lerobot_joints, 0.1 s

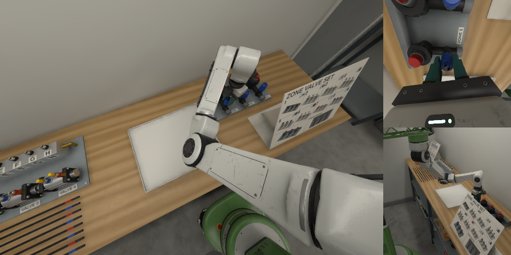R joints -35 38 75 99 -38 -107 -149, 728 -162 92, 0 1 -100, -98 -18 0, 29. Torso joints 594. Base. Head -28 68. Camera 492 168 629, 33 -18 -93, -47 -88 0
{"j1.pos": -35.0, "j2.pos": 38.4, "j3.pos": 74.7, "j4.pos": 99.3, "j5.pos": -38.4, "j6.pos": -107.0, "j7.pos": -149.2, "grip.pos": 31, "t1.pos": 593.9, "forward.pos": 0.0, "left.pos": 0.0, "turn_left.pos": 0.0, "pan.pos": -28.0, "tilt.pos": 68.0}

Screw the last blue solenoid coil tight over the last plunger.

{"j1.pos": -35.2, "j2.pos": 39.7, "j3.pos": 76.2, "j4.pos": 99.1, "j5.pos": -39.9, "j6.pos": -106.0, "j7.pos": -144.4, "grip.pos": 0, "t1.pos": 593.6, "forward.pos": 0.0, "left.pos": 0.0, "turn_left.pos": 0.0, "pan.pos": -28.1, "tilt.pos": 67.9}
